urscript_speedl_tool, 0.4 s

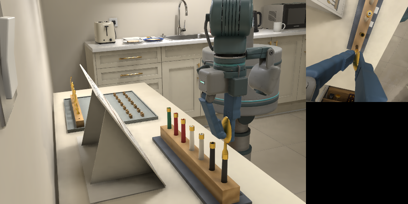R 149 275 614, -1 100 0, 95 1 32, 8. Base. Camera 444, -1 30 95, 100 4 0

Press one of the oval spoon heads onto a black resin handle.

speedl(in_tool([0.000, 0.001, -0.001, 0.00, 0.00, 0.02]), a=5)
rq_move(193)
set_base([0.000, 0.000, 0.000])
